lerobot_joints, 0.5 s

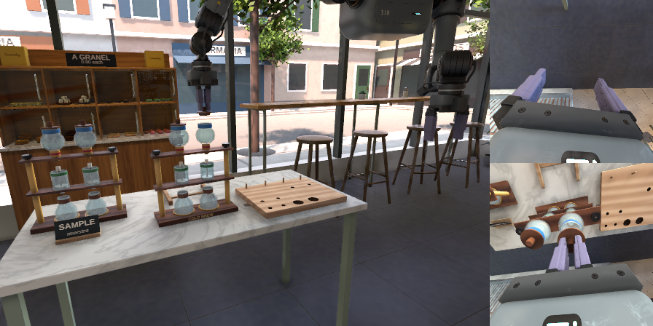R joints -12 115 -80 90 4 25 82, 68 -745 1122, 0 0 -100, -23 97 0, 16. L joints 9 -7 -39 89 -2 -101 41, 389 -50 1032, 0 0 -100, 0 100 0, 94. Torso joints 689. Base. Camera 1110 -818 1181, -95 20 -25, 21 98 -2
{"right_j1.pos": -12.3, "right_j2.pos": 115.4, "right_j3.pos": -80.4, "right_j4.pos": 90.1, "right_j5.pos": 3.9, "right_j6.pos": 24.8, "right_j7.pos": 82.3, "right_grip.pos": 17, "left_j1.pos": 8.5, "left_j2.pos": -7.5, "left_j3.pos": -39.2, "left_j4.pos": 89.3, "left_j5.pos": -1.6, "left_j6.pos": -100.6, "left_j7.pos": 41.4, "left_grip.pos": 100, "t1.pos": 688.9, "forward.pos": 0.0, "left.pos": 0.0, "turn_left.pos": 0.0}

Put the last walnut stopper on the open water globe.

{"right_j1.pos": -12.6, "right_j2.pos": 111.9, "right_j3.pos": -79.6, "right_j4.pos": 87.7, "right_j5.pos": 3.1, "right_j6.pos": 23.5, "right_j7.pos": 81.7, "right_grip.pos": 9, "left_j1.pos": 8.5, "left_j2.pos": -7.4, "left_j3.pos": -39.2, "left_j4.pos": 89.3, "left_j5.pos": -1.6, "left_j6.pos": -100.6, "left_j7.pos": 41.4, "left_grip.pos": 100, "t1.pos": 688.9, "forward.pos": 0.1, "left.pos": 0.0, "turn_left.pos": 0.0}
